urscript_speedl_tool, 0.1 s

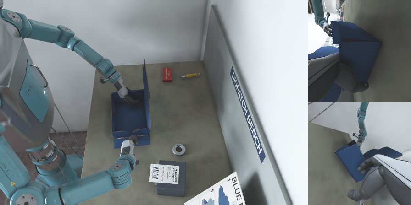R -108 956 542, 31 88 35, -12 -33 94, 62, tips 15 8 124, 21 86 125, 4 85 125. L -134 1022 900, 67 73 13, -22 2 98, 32, tips 15 -23 124, 21 -70 126, 4 -70 125. Base. Camera 1046, -3 76 65, 100 3 0

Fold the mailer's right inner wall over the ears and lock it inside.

speedl(in_tool([0.002, 0.073, 0.018, -0.57, -0.20, 0.15]), a=5) # right
rq_move(90) # right
set_thumb([0.000, 0.000, 0.000]) # right
set_index([0.000, 0.000, 0.000]) # right
set_middle([0.000, 0.000, 0.000]) # right
speedl(in_tool([0.000, 0.000, 0.000, 0.00, 0.00, 0.00]), a=5) # left
rq_move(171) # left
set_thumb([0.000, 0.000, 0.000]) # left
set_index([0.000, 0.000, 0.000]) # left
set_middle([0.000, 0.000, 0.000]) # left
set_base([0.000, 0.000, 0.00])
